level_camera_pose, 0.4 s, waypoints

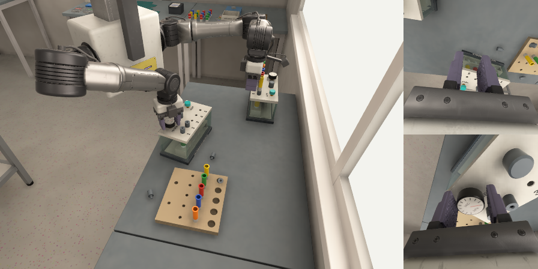R -115 592 720, 0 100 0, 89 0 45, 48. L 186 480 804, 0 100 0, -24 0 -97, 26. Base. Camera 739, 0 67 74, 100 -1 0
R471648430500600500589500545048 L547620451500600500476500403026 B500500500

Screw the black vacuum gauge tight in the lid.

R471648430500600500514500599048
